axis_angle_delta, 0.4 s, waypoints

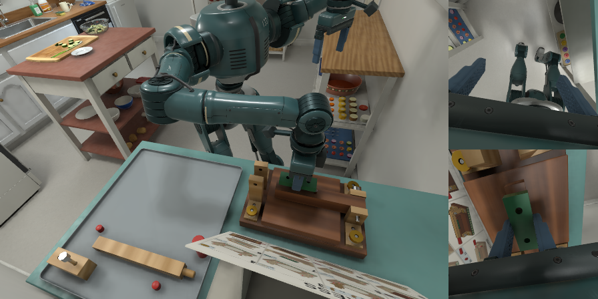R 528 -196 138, -2 1 -100, -57 82 2, 31. L 313 163 286, 0 0 -100, 0 -100 0, 110. Base. Camera 729 -515 613, -61 36 -70, 58 81 -10

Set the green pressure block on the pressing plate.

right position: 0.2 0.1 -0.1; rotation: 0.09 -0.93 0.36 0.2; gripper: 0.1
left position: 0.0 0.0 0.0
base: 0.0 0.0 0.0
